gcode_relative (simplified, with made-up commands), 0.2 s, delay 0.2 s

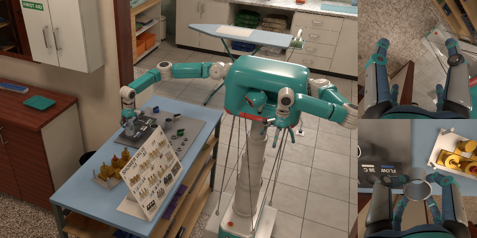R 362 -686 188, 1 -1 -100, 75 -66 1, 48, tips 0 -30 123, 31 0 123, 0 31 123, -30 0 123. L 394 140 390, 0 0 -100, 0 -100 0, 126, tips 0 73 123, 73 0 123, 0 -73 123, -73 0 123. Base. Camera 1784 233 1348, -77 -33 -55, -41 91 2

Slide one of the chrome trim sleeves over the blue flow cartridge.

T1 G91 G1 X0.0 Y0.0 Z0.0 A0.0 B0.0 C0.0 S33.0
M100 (base) 56.4 0.0 0.0
